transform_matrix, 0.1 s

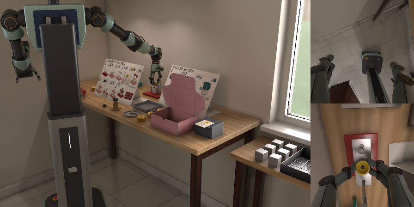R 369 -698 103, -1 2 -100, -43 90 2, 25, tips 0 -22 145, 12 20 146, -12 21 146. L 470 212 189, 0 0 -100, 0 -100 0, 126, tips 0 75 145, 12 -74 147, -12 -74 147. Base. Camera -2021 75 796, 90 -29 -32, -31 -95 -1
right matrix: -0.901 -0.433 -0.009 0.369 -0.433 0.901 0.015 -0.698 0.002 0.018 -1.000 0.103; gripper: 0.025; thumb: 0.000 -0.022 0.145; index: 0.012 0.020 0.146; middle: -0.012 0.021 0.146
left matrix: 1.000 0.000 -0.001 0.470 0.000 -1.000 0.000 0.212 -0.001 0.000 -1.000 0.189; gripper: 0.126; thumb: 0.000 0.075 0.145; index: 0.012 -0.074 0.147; middle: -0.012 -0.074 0.147
base: 0.000 0.000 0.000

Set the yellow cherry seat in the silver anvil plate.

right matrix: -0.902 -0.432 -0.012 0.369 -0.432 0.902 0.018 -0.698 0.003 0.021 -1.000 0.101; gripper: 0.010; thumb: 0.000 -0.010 0.141; index: 0.012 0.011 0.143; middle: -0.012 0.011 0.143
left matrix: 1.000 0.000 -0.002 0.472 0.000 -1.000 0.001 0.211 -0.002 -0.001 -1.000 0.189
